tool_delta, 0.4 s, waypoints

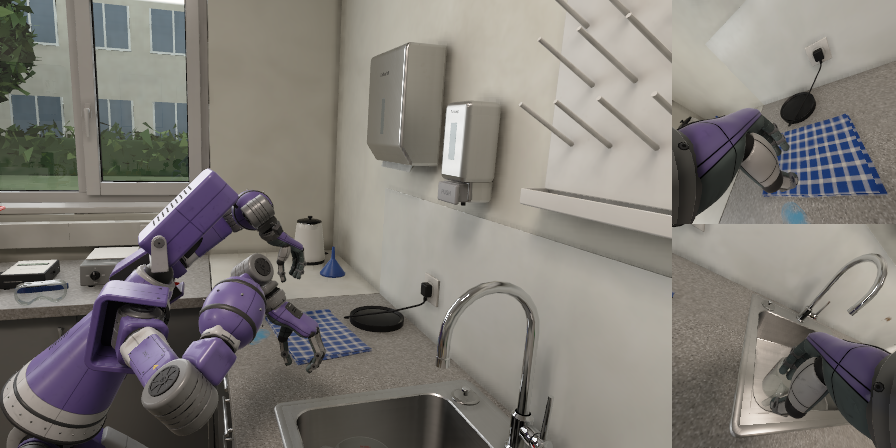R -60 490 941, 0 100 0, 99 0 -16, 37, tips 15 21 124, 21 73 125, 4 72 126, -13 73 121. L -115 403 1274, 0 100 0, -70 0 -72, 36, tips 15 -21 125, 21 -72 126, 4 -72 125, -12 -72 122. Camera 1524, 1 19 98, 100 -4 0

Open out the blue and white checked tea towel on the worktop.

R500500500t500500500i500500500 L555520598500500443499t500500500i500500500m500500500r500500500
